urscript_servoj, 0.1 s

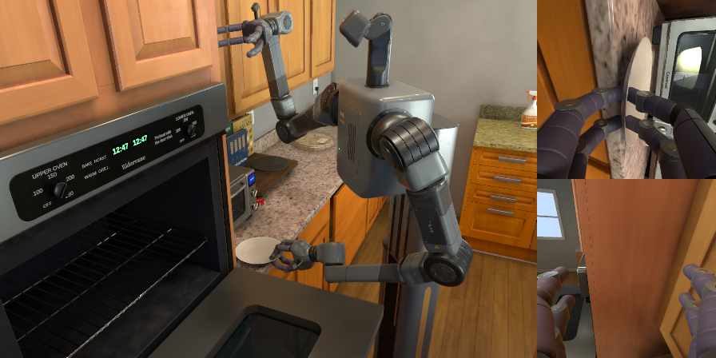R joints 22 52 49 124 -76 88 -99, 421 -315 816, 78 61 -16, 63 -77 9, 151, tips 22 -87 176, 22 87 176, -22 87 176, -22 -87 176. L joints -25 11 -48 87 -131 -8 -59, 308 -241 20, 64 -67 -39, 26 -28 92, 0, tips 22 5 174, 22 -11 175, -22 -11 174, -22 5 174. Torso joints 919. Camera 574 1078 956, -17 -90 -41, -98 20 -4
servoj([0.3896, 0.9142, 0.8513, 2.1678, -1.3304, 1.5441, -1.7313]) # right
rq_move(0) # right
set_thumb([0.022, -0.087, 0.176]) # right
set_index([0.022, 0.087, 0.176]) # right
set_middle([-0.022, 0.087, 0.176]) # right
set_ring([-0.022, -0.087, 0.176]) # right
servoj([-0.4365, 0.1844, -0.8406, 1.5212, -2.2925, -0.1415, -1.0297]) # left
rq_move(255) # left
set_thumb([0.022, 0.005, 0.174]) # left
set_index([0.022, -0.011, 0.175]) # left
set_middle([-0.022, -0.011, 0.174]) # left
set_ring([-0.022, 0.005, 0.174]) # left
set_torso([0.919])

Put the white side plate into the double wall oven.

servoj([0.3899, 0.9145, 0.8517, 2.1692, -1.3300, 1.5441, -1.7298]) # right
servoj([-0.4492, 0.2194, -0.8555, 1.5687, -2.2893, -0.1612, -1.0251]) # left
set_thumb([0.022, -0.016, 0.161]) # left
set_index([0.022, 0.027, 0.152]) # left
set_middle([-0.022, 0.024, 0.154]) # left
set_ring([-0.022, -0.030, 0.151]) # left
